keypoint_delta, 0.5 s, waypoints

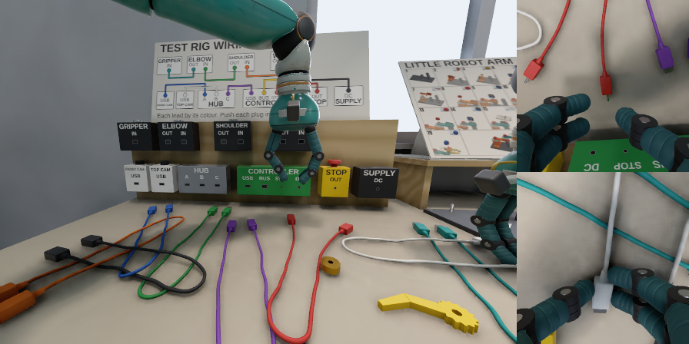R 359 152 205, 11 99 2, -9 -1 100, 11, tips 0 -15 145, 12 12 145, -12 14 146. L 71 60 342, 5 99 10, -97 3 25, 21, tips 0 19 145, 12 -19 147, -12 -19 147. Base. Head -9 9. Camera 169, 0 16 99, 100 0 0

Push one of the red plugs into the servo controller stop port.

R500499500501500487498500514t500494501i500510502m500505501 L500500500504500499496500501t500500500i500500500m500500500
